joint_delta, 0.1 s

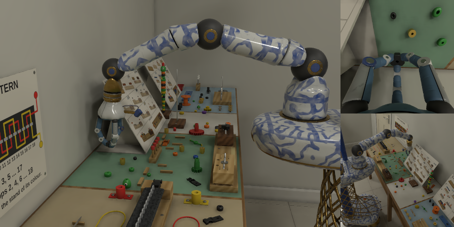R joints -10 67 -3 50 2 58 -56, 706 98 65, 9 1 -100, 44 90 5, 13, tips 0 -15 146, 13 7 146, -12 7 146. Torso joints 567. Base. Camera 316 1234 503, 15 -95 -27, -99 -16 -1

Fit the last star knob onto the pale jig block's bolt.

R496402528664477447375487t500512494i485492491m515491491
